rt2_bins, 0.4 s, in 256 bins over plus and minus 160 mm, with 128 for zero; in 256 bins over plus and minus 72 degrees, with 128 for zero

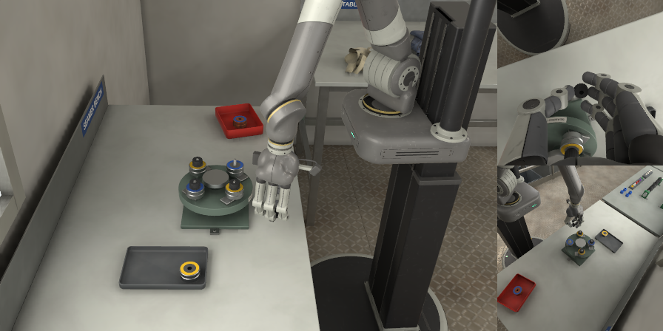R 388 243 84, 2 4 -100, 40 92 4, 22, tips 0 -22 175, 30 12 176, 0 24 179, -30 13 176. Camera 547 1301 949, -7 -82 -57, -100 7 2

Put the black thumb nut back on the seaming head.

0 142 104 181 127 128 185 243 128 133 126 128 126 127 128 124 126 128 126 127
